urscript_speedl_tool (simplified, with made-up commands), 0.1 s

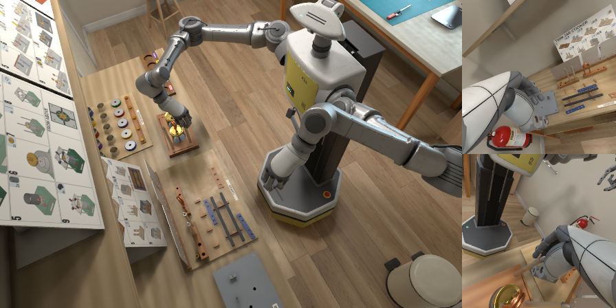R -299 1028 797, -1 100 0, 85 1 -52, 16, tips 16 35 134, 26 67 135, 7 67 135, -11 43 71. L 74 807 396, 0 100 0, 77 0 64, 35, tips 14 -25 134, 26 -77 136, 7 -77 135, -11 -43 71. Base. Camera 2061, -7 85 52, 100 8 0

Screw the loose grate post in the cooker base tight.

right: speedl(in_tool([0.000, 0.000, 0.000, 0.00, -0.01, -1.26]), a=5)
right: rq_move(215)
right: set_thumb([0.000, 0.000, 0.000])
right: set_index([0.000, 0.000, 0.000])
right: set_middle([0.000, 0.000, 0.000])
right: set_ring([0.000, 0.000, 0.000])
left: speedl(in_tool([0.000, 0.000, 0.000, 0.00, 0.00, 0.00]), a=5)
left: rq_move(169)
left: set_thumb([0.000, 0.000, 0.000])
left: set_index([0.000, 0.000, 0.000])
left: set_middle([0.000, 0.000, 0.000])
left: set_ring([0.000, 0.000, 0.000])
set_base([0.000, 0.000, 0.00])
